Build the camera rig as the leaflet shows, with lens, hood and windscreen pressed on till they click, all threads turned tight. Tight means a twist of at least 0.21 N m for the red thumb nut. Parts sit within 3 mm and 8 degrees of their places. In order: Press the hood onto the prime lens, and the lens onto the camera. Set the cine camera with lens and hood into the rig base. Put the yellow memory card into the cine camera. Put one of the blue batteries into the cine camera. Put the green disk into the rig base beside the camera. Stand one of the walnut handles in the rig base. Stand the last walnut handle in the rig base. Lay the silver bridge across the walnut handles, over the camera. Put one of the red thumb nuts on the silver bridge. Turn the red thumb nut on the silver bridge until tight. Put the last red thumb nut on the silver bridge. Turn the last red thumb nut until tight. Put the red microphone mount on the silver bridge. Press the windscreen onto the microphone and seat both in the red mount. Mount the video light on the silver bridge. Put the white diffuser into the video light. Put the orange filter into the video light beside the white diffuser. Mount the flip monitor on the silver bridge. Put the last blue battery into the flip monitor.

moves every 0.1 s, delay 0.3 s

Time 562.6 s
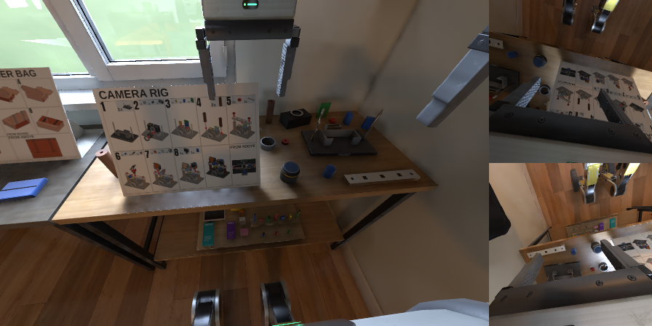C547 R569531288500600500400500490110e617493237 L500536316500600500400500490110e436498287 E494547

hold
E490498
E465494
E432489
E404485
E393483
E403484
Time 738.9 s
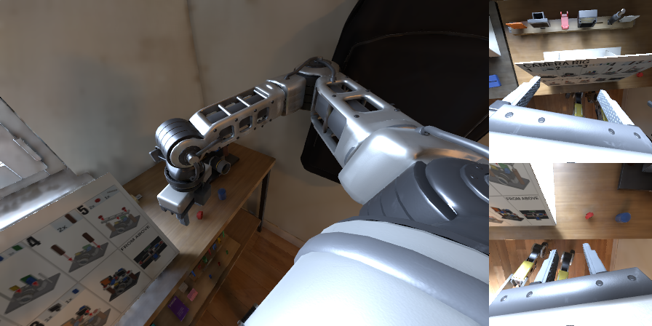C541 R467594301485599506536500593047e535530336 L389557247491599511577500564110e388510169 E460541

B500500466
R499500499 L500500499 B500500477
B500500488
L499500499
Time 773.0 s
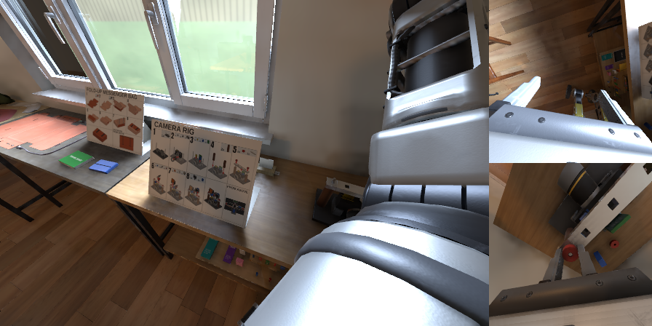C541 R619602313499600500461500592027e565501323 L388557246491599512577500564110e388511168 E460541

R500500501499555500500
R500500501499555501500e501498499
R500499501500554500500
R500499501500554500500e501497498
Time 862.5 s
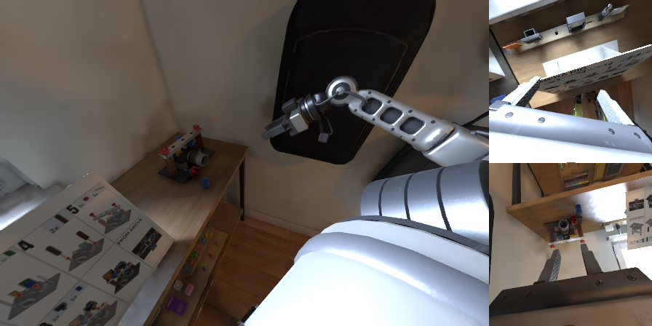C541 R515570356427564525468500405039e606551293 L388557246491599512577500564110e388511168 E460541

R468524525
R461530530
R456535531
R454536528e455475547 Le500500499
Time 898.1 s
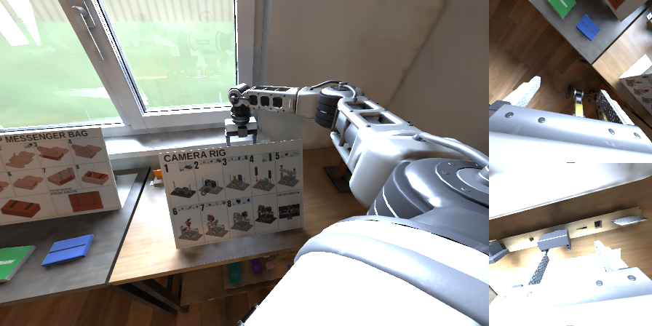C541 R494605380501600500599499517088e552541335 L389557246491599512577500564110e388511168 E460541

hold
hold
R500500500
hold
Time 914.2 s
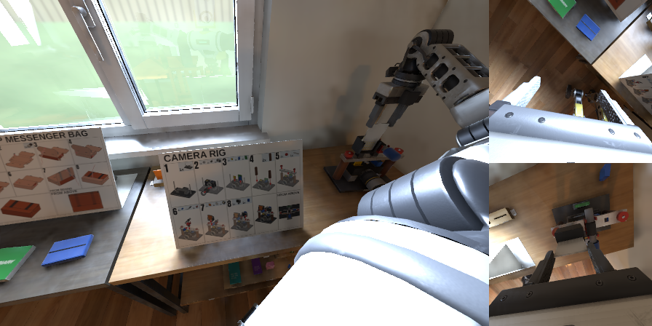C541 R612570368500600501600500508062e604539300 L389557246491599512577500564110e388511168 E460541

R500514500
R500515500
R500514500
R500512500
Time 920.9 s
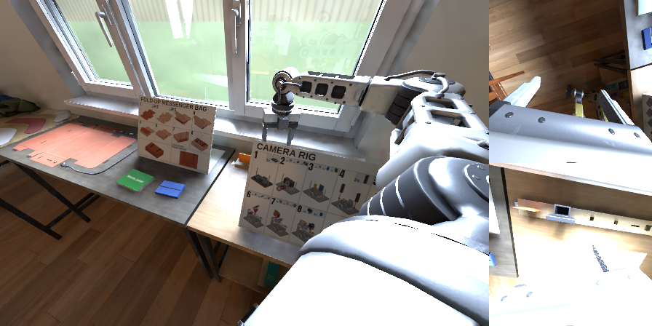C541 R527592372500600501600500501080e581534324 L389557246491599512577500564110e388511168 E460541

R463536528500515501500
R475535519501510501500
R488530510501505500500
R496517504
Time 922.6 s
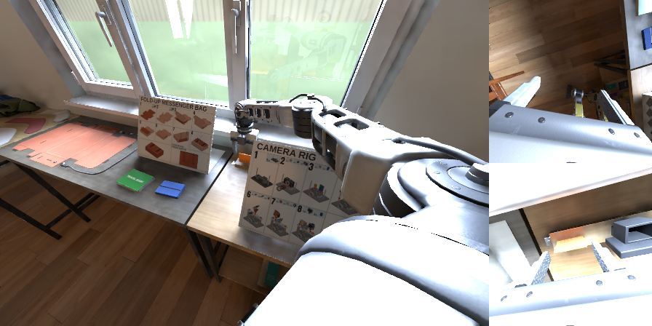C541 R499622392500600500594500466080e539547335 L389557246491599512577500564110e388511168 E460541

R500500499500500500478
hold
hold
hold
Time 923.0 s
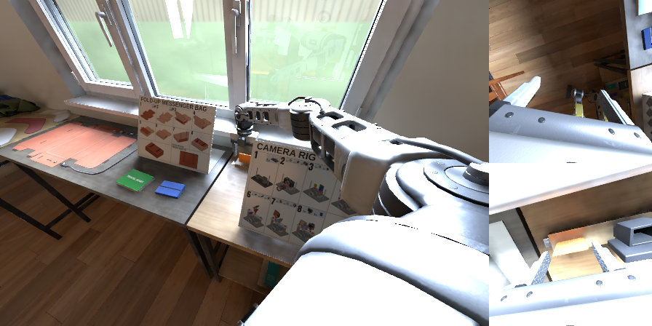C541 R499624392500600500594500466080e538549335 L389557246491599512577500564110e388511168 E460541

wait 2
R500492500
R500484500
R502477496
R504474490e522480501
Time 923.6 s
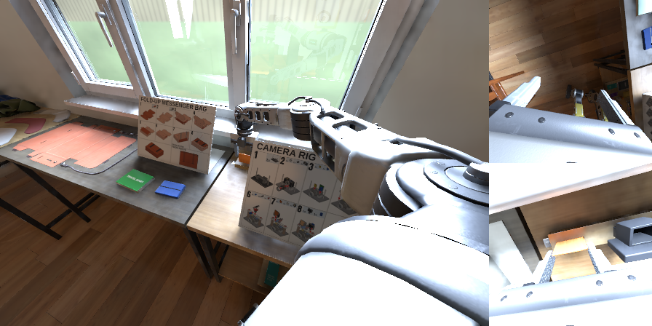C541 R499624392500600500594500466062e538548335 L389557246491599512577500564110e388511168 E460541

R510474477
R515477465
R520477459
R523474457
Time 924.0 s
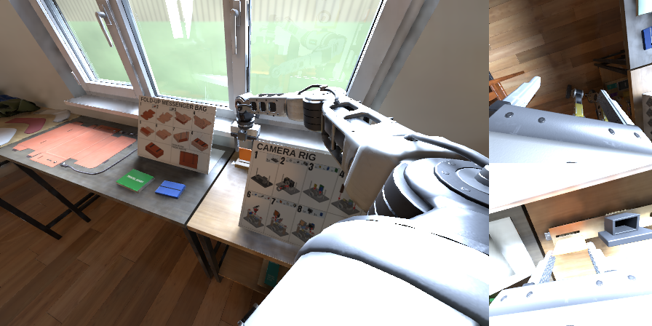C541 R500615390500600500594500466062e545542336 L389557246491599512577500564110e388511168 E460541

R529471460
R535469466
R540468478
R545468491
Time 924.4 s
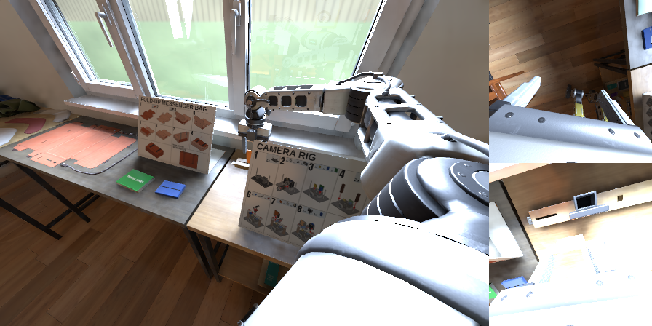C541 R510603371500600501594500466062e566536331 L389557246491599512577500564110e388511168 E460541

R541473499
R532480502
R519488502
hold
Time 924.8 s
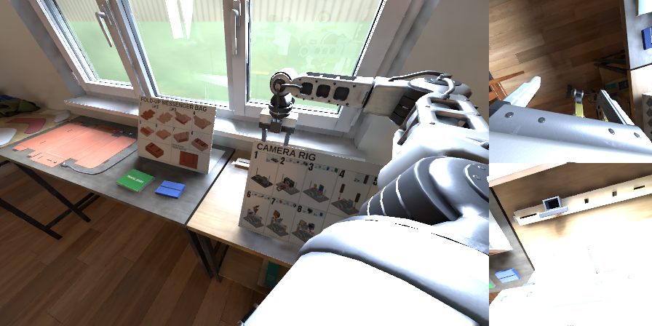C541 R528589363500600500594500466062e585534321 L389557246491599512577500564110e388511168 E460541

hold
R500500501
B500500496
B500500485
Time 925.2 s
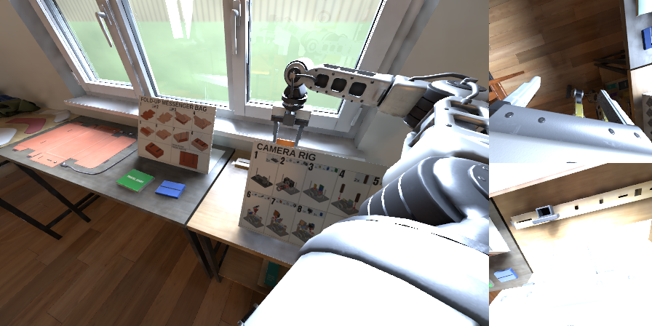C541 R535584363500600500594500466062e590534317 L389557246491599512577500564110e388511168 E460541

B500500470
R502501500 L501500501 B500500457
B500500446
L501500501 B500500437
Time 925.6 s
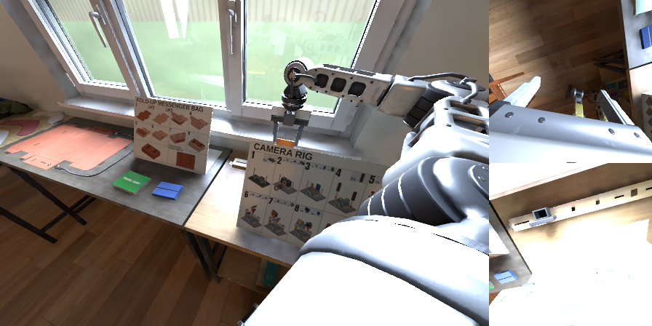C541 R535584364500600500594500466062e590534317 L389557246491599512577500564110e388511168 E460541

R500500500500501500500 L500500501 B500500431
B500500428
R501500499 B500500429
B500500433
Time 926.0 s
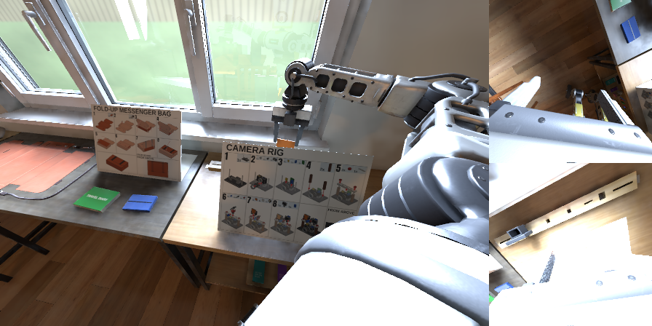C541 R535585363500600500594500466062e587534319 L389558246491599511577500564110e389511165 E460541

R500499500 B500500440
B500500450
R499500500 B500500462
R498500500 L500500499 B500500475
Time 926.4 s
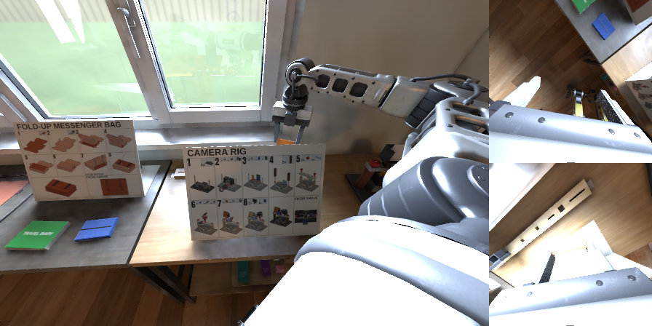C541 R536585363500600500594500465062e588535318 L389557247491599511577500564110e389511166 E460541

B500500489
R499500500500499500500 L499500499
R499500500 L499500499
hold
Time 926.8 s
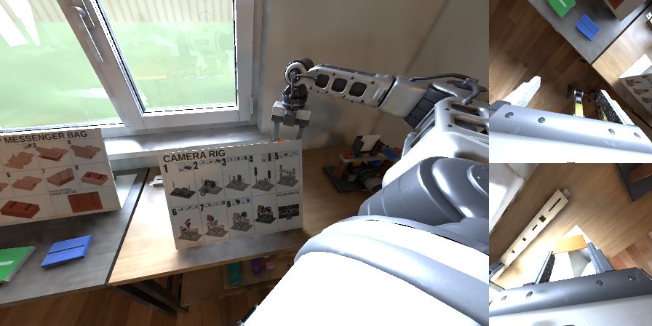C541 R535585363500600500594500465062e590534317 L389557246491599511577500564110e388511168 E460541

hold
hold
R502486499500499500500
R506471498500498500500
R521464492500495500500
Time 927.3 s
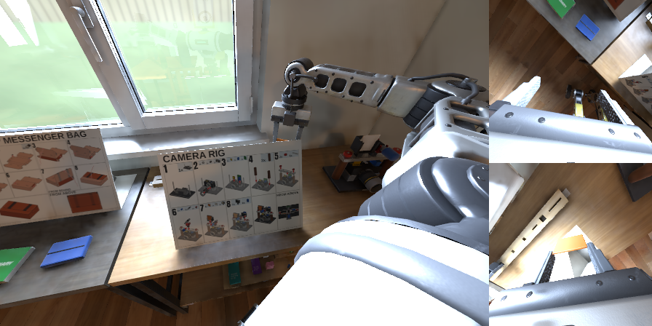C541 R535585363500600500594500466062e590534317 L389557246491599512577500564110e388511168 E460541

R538466487500492500500
R553479486500490500500
R561493489499489499500
R564500496499488499500
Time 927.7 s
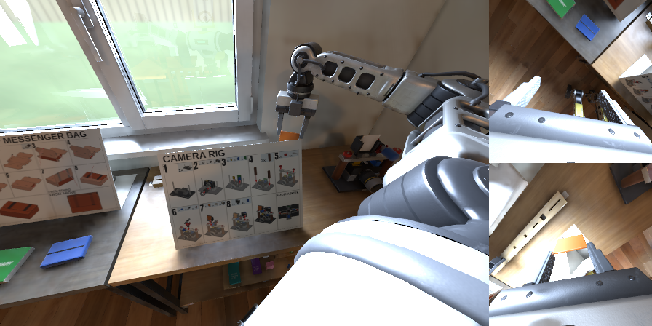C541 R539574362500600500595500470062e592534315 L389558246491599512577500564110e388511168 E460541

R564501502500488500500
R564501507500488500500e513499479
R563500510500488499500e509490484 Le500500500
R557500511500489499500e506485489 Le500500500
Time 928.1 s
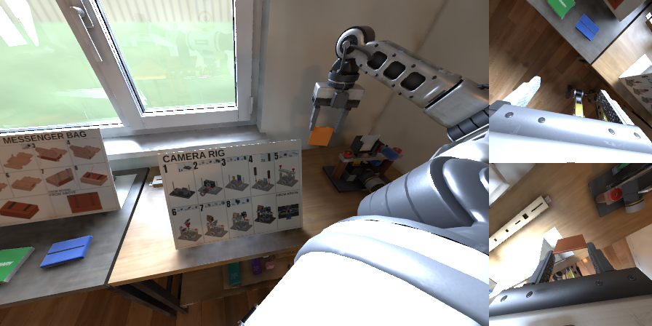C541 R564569358500600500599500486062e603538302 L389557246491599512577500564110e388511168 E460541

R550500510501492499500e503484494 Le500500499
R541500509501494499500e500490499
R533500508
R527500507500498499500
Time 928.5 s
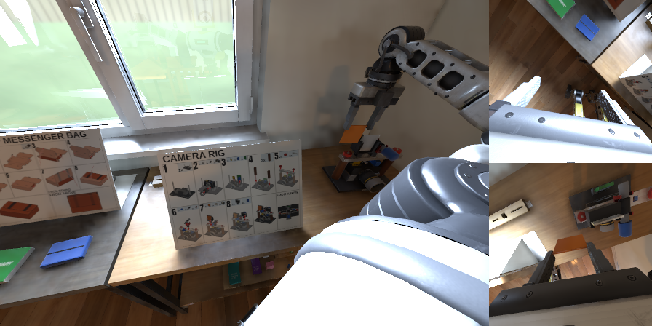C541 R592569361499600499600501504062e607535294 L389557246491599512577500564110e388511168 E460541

R523500505
R514501503
hold
hold
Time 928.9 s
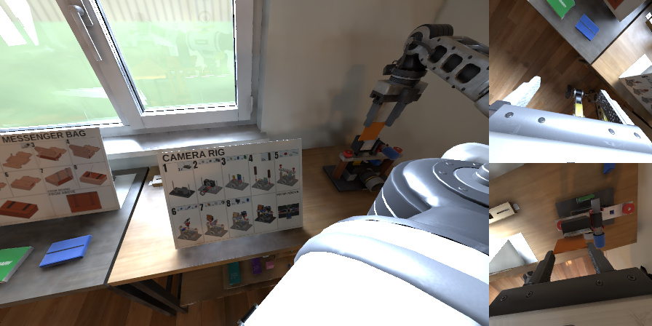C541 R606568364500600500600500509062e607531295 L389557246491599512577500564110e388511168 E460541

hold
R500500500
hold
hold
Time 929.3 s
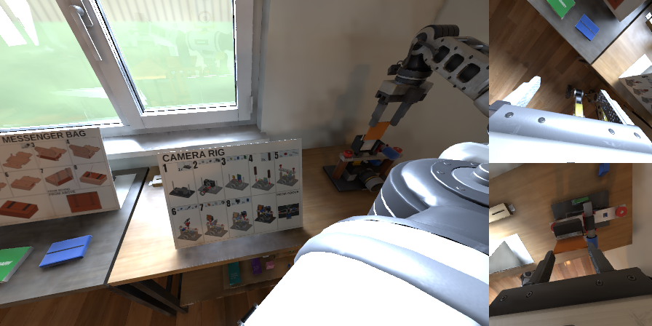C541 R611568365501600500600499510062e606531295 L389557246491599512577500564110e388511168 E460541

R500500500500501501500
R500501500
R500503500
R500504500
R500504500
R500504500
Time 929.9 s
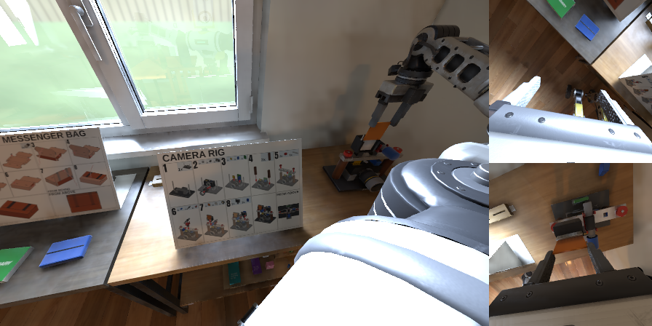C541 R611569365500600499600500509062e606531295 L389557246491599512577500564110e388511168 E460541

R500503500
hold
hold
R500506500
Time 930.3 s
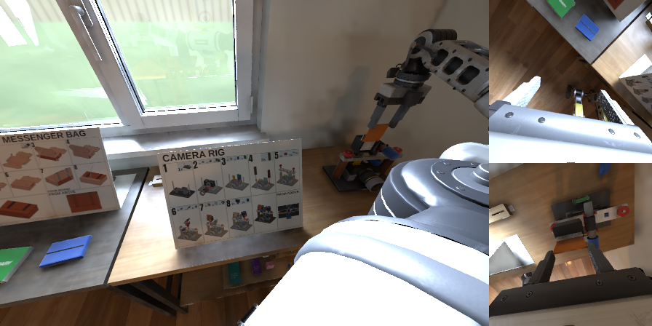C541 R611570365500600499600500509062e607531295 L389557246491599512577500564110e388511168 E460541

R500511500
R500514500
R500515500
R500515500
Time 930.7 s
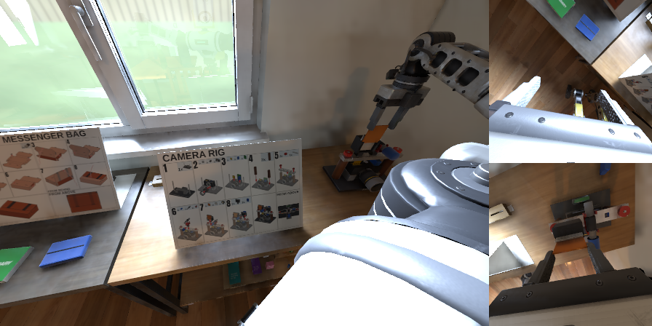C541 R611571365500600499600500509062e607531295 L389557246491599512577500564110e388511168 E460541

R500515500
R500513500
R500510500
R500506500
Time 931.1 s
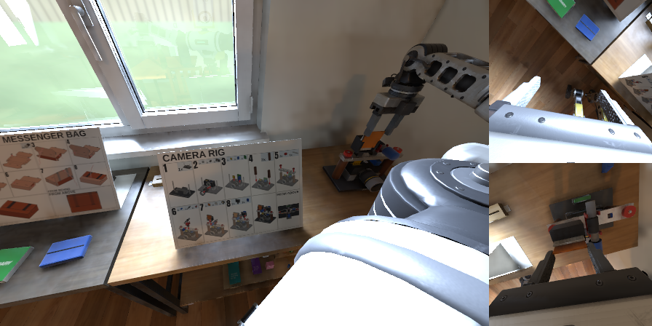C541 R611578365500600500600500509062e607531294 L389557246491599512577500564110e388511168 E460541

R500503500
hold
hold
R500502500500501500512
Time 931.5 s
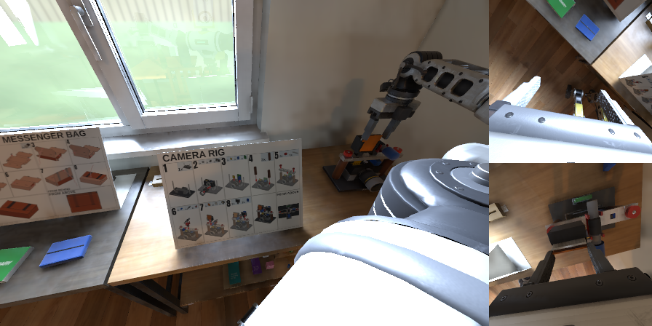C541 R611581365500600500600500509062e608532293 L389557246491599512577500564110e388511168 E460541

hold
hold
hold
hold
hold
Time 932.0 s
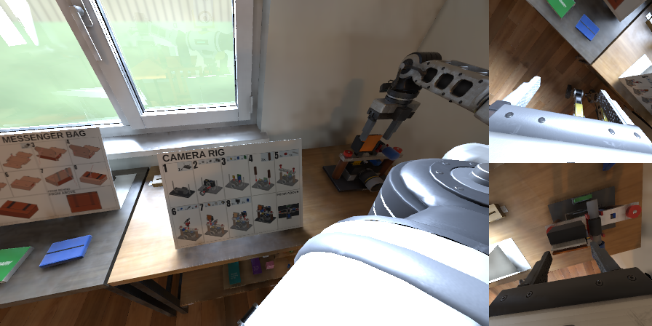C541 R611581365500600500600500508074e608532293 L389557246491599512577500564110e388511168 E460541

R499493500
R498481500
R484476500
R461480499e499503503
R444486498501499500500
R437492498
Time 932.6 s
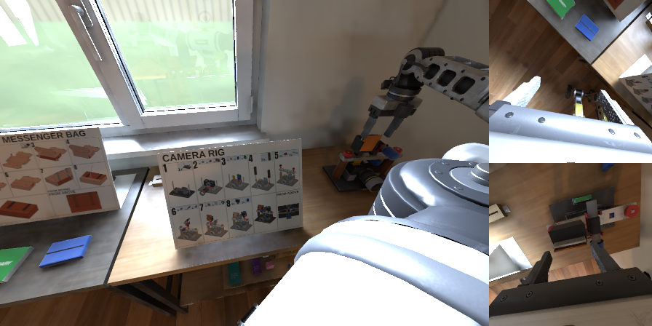C541 R611579365500600500600500508074e607531293 L389557246491599512577500564110e388511168 E460541

R435497497502499501504
R434500498502499501500
R434500498502499501500
R434500498503499501500
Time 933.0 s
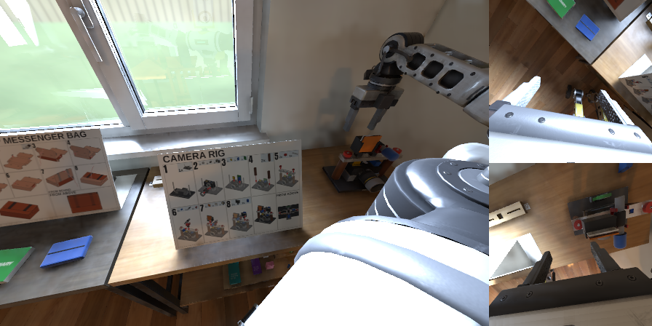C541 R593572364500600501600500509074e606533295 L389558246491599511577500564110e388511168 E460541

R434500498503499501504
R434500498503499501500
R435500498503499501500
R435499498503499501500
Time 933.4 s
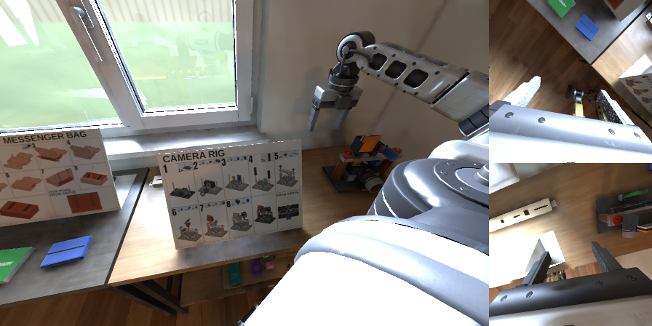C541 R560571363500600505599500510078e602533303 L389558246491599511577500564110e388511168 E460541

R435499498503499501505
R435500499504499501500e460501530 Le500500501
R435500499504499501500
R435499498504498501500
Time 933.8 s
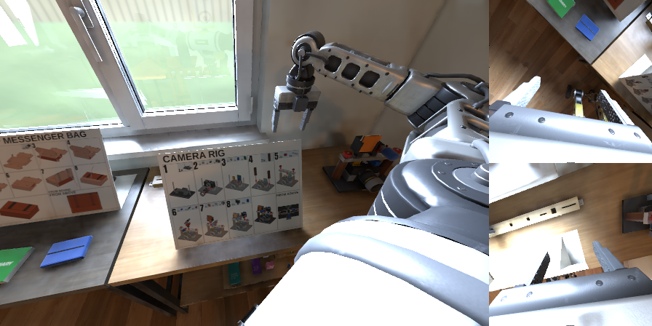C541 R531571362499599510599500512082e589535318 L389558246491599512577500564110e388511168 E460541

R435500498503498501504
R435499499503499501500
R435500498504499501503
R435501498504499501500
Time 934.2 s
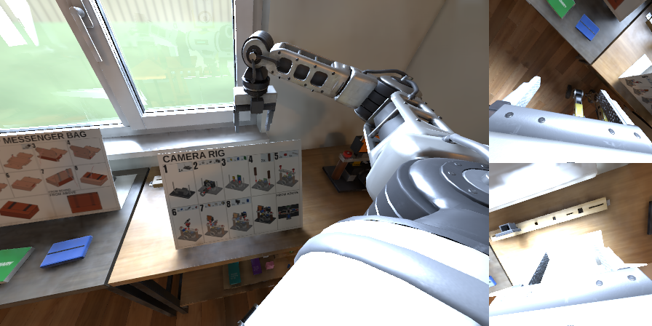C541 R502571361498599516599500514087e569536330 L389557246491599512577500564110e388511168 E460541

R435505500503499501500
R437513502503499501500
R442525504503499501500
R450537508503499501500
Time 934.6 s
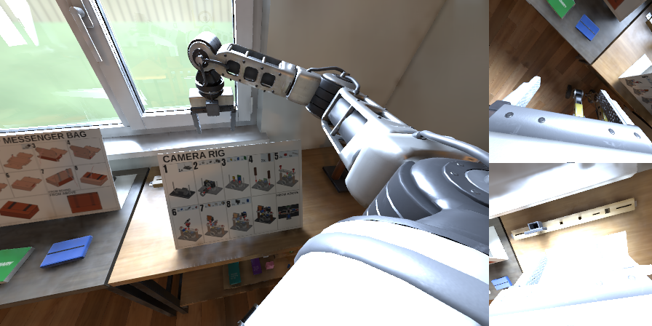C541 R477571361497598520599500515094e543536336 L389558246491599512577500564110e388511168 E460541

R462549512
R475557515502499501500
R486555515
R494544512
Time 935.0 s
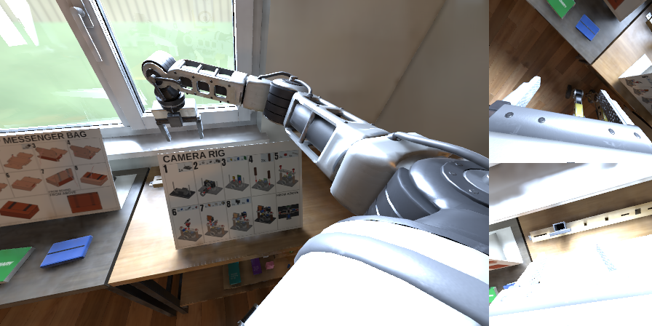C541 R447581363496597524599500517094e519539333 L389558246491599512577500564110e388511168 E460541

R499528508
R501512504
R501503502
hold
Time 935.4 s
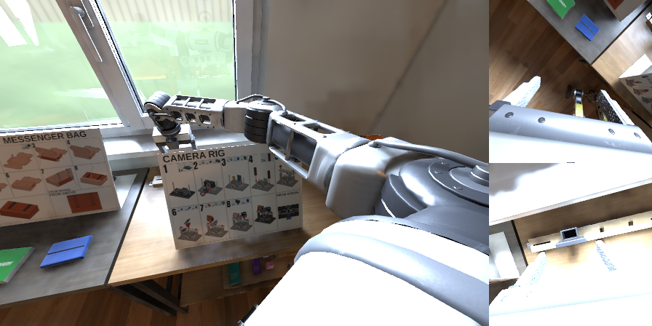C541 R439603368495597525598500517094e510548328 L389558246491599512577500564110e388511168 E460541

hold
hold
hold
hold
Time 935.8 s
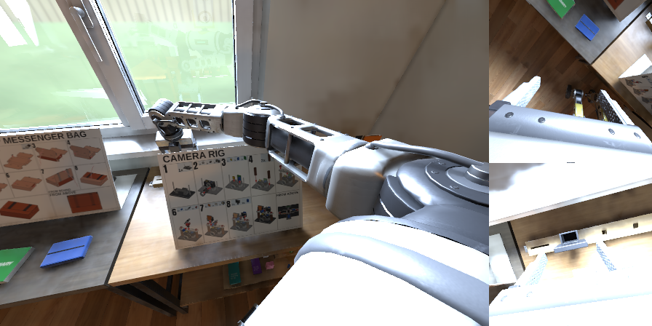C541 R440606369495596526598501517094e509549328 L389558246491599512577500564110e388511168 E460541

R500507500500500499500
R499514501
R498518502
R499519503
R500517503500499500500
R499512503
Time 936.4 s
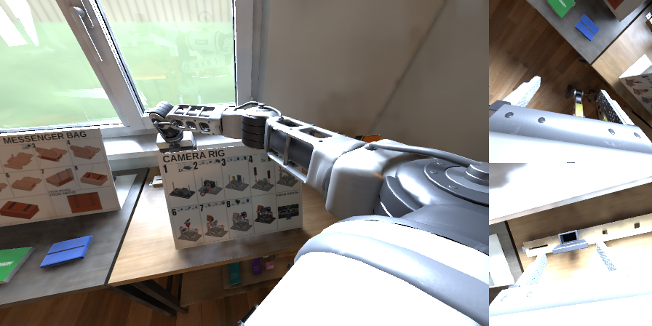C541 R440608369495597526598500517094e508550327 L389558246491599512577500564110e388511168 E460541

R499507501500500500500
hold
hold
R500499500500500500475
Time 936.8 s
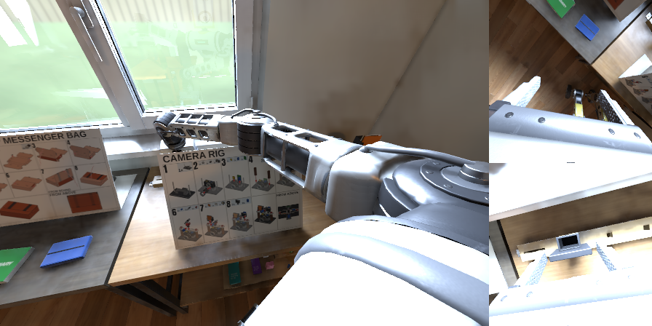C541 R439616371495597526598500518094e506553325 L389558246491599512577500564110e388511168 E460541

hold
hold
hold
hold
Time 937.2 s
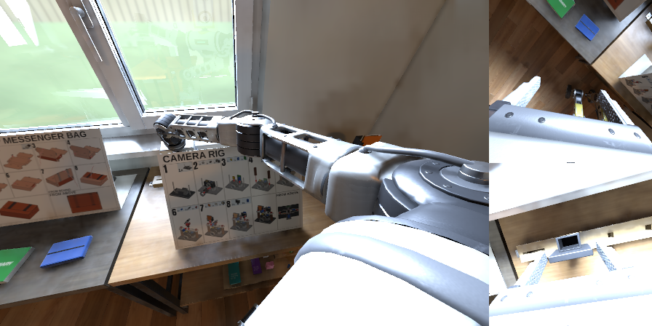C541 R439617371496597526598500518082e506553325 L389558246491599512577500564110e388511168 E460541

hold
R500492500
R500482500
R500470499
R501461496
R501451490
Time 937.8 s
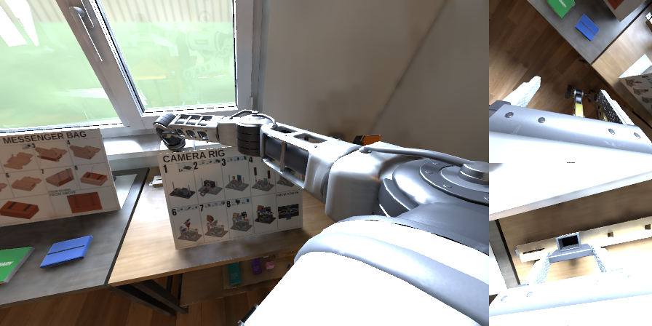C541 R439617370496597525598500518075e506553325 L389558246491599512577500564110e388511168 E460541

R503443487
R504439485
R507439485
R514441486
